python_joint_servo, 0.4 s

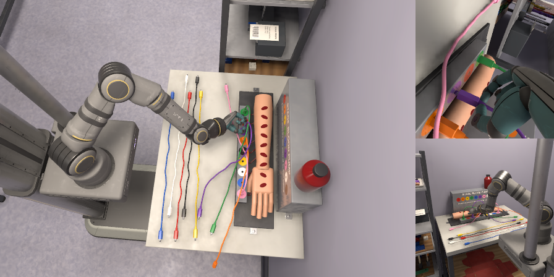R joints -55 50 -39 111 -19 -48 -33, 586 205 894, 87 -15 -46, 16 99 0, 0, tips 14 30 91, 17 46 92, 6 38 53. Torso joints 553. Base. Camera 483 -229 1901, -4 35 -94, 100 8 -1
arm.servo_j([-0.951, 0.870, -0.686, 1.937, -0.331, -0.831, -0.583])
arm.gripper.move(0.000)
arm.move_thumb(0.014, 0.030, 0.091)
arm.move_index(0.017, 0.046, 0.092)
arm.move_middle(0.006, 0.038, 0.053)
torso.move(0.553)
base.move(0.000, 0.000, 0.000)

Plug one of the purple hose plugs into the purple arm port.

arm.servo_j([-0.949, 0.876, -0.684, 1.939, -0.329, -0.835, -0.585])
arm.move_thumb(0.017, 0.045, 0.082)
arm.move_index(0.019, 0.031, 0.083)
arm.move_middle(0.006, 0.038, 0.052)
